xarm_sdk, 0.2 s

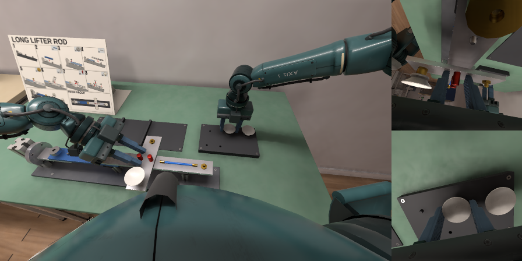R 455 -206 46, 0 0 -100, -28 -96 0, 47. L 344 105 119, -19 -69 -70, 96 -27 0, 28. Base. Head -10 50. Camera 104 -14 486, 63 -11 -77, -17 -98 0
right.set_servo_cartesian([455.5, -205.9, 46.3, -179.9, -0.1, -16.2])
right.set_gripper_position(360)
left.set_servo_cartesian([343.7, 104.9, 119.3, 179.7, 45.9, 73.9])
left.set_gripper_position(215)
base.move(0.0, 0.0, 0.0)
head.move(-9.9, 50.0)

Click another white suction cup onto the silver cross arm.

right.set_servo_cartesian([456.5, -206.1, 50.8, -180.0, -0.1, -16.2])
right.set_gripper_position(284)
left.set_servo_cartesian([342.5, 105.7, 109.5, 180.1, 45.0, 74.1])
base.move(-0.1, 0.0, 0.0)
